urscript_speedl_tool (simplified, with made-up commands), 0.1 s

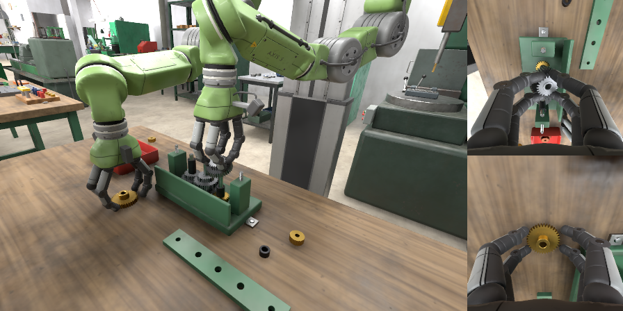R -239 321 436, 0 100 0, 61 0 79, 50, tips 18 -33 146, 18 33 147, -18 33 147, -18 -33 146. L -24 216 421, 0 100 -2, -62 -2 -78, 4, tips 21 13 145, 18 -8 140, -18 -6 141, -18 15 146. Base. Camera 1176, 1 44 90, 100 -3 0

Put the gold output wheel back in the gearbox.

right: speedl(in_tool([0.002, -0.016, 0.013, 0.00, 0.00, 0.00]), a=5)
right: rq_move(154)
right: set_thumb([0.000, 0.000, 0.000])
right: set_index([0.000, 0.000, 0.000])
right: set_middle([0.000, 0.000, 0.000])
right: set_ring([0.000, 0.000, 0.000])
left: speedl(in_tool([-0.002, 0.018, 0.010, 0.04, 0.01, 0.00]), a=5)
left: rq_move(255)
left: set_thumb([0.000, 0.000, 0.000])
left: set_index([0.000, 0.000, 0.000])
left: set_middle([0.000, 0.000, 0.000])
left: set_ring([0.000, 0.000, 0.000])
set_base([0.006, -0.001, 0.00])
